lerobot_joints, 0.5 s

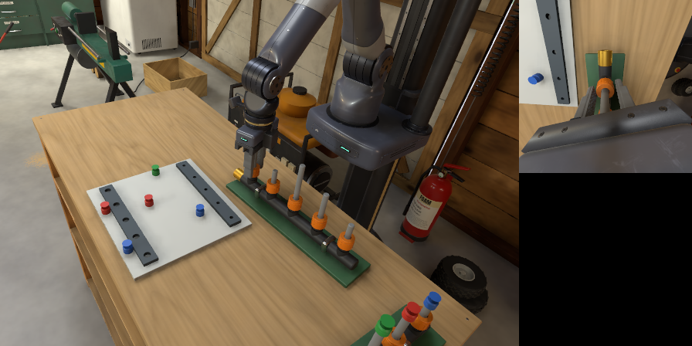R joints -8 40 94 0 46 -104, 487 61 75, 0 0 -100, -93 -37 0, 37. Torso joints 520. Base. Camera 928 588 577, -53 -60 -60, -79 60 10
{"j1.pos": -8.1, "j2.pos": 39.9, "j3.pos": 94.2, "j4.pos": -0.1, "j5.pos": 46.2, "j6.pos": -103.6, "grip.pos": 34, "t1.pos": 520.5, "forward.pos": 0.0, "left.pos": 0.0, "turn_left.pos": 0.0}

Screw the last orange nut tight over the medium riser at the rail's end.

{"j1.pos": -8.1, "j2.pos": 39.9, "j3.pos": 94.2, "j4.pos": -0.4, "j5.pos": 46.1, "j6.pos": -165.3, "grip.pos": 34, "t1.pos": 520.5, "forward.pos": 0.0, "left.pos": 0.1, "turn_left.pos": 0.0}
